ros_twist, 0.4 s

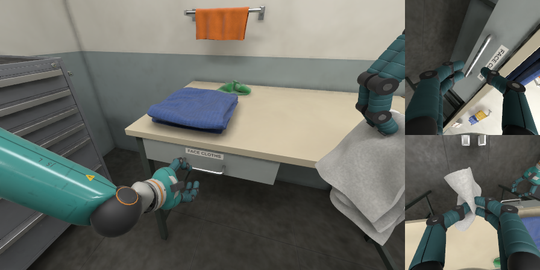R 426 -139 977, 1 11 -99, 0 99 11, 4, tips 0 -11 143, 12 10 144, -12 11 145. L 506 160 717, 86 -17 -49, 51 40 76, 30, tips 0 24 146, 12 -23 147, -12 -23 147. Base. Head 17 32. Camera 194 26 1065, 81 25 -52, 29 -96 0

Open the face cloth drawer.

right_twist: {linear: {x: 0.000, y: 0.000, z: 0.000}, angular: {x: 0.00, y: 0.00, z: 0.00}}
right_gripper: {position: 0.000}
right_thumb: {thumb_x: 0.000, thumb_y: 0.000, thumb_z: 0.000}
right_index: {index_x: 0.000, index_y: 0.000, index_z: 0.000}
right_middle: {middle_x: 0.000, middle_y: 0.000, middle_z: 0.000}
left_twist: {linear: {x: 0.027, y: -0.012, z: -0.016}, angular: {x: 0.45, y: -0.25, z: 0.00}}
left_gripper: {position: 0.031}
left_thumb: {thumb_x: 0.000, thumb_y: 0.003, thumb_z: 0.000}
left_index: {index_x: 0.000, index_y: -0.003, index_z: 0.000}
left_middle: {middle_x: 0.000, middle_y: 0.000, middle_z: 0.000}
cmd_vel: {linear: {x: 0.000, y: 0.000}, angular: {z: 0.000}}
head: {pan: 0.00, tilt: 0.00}
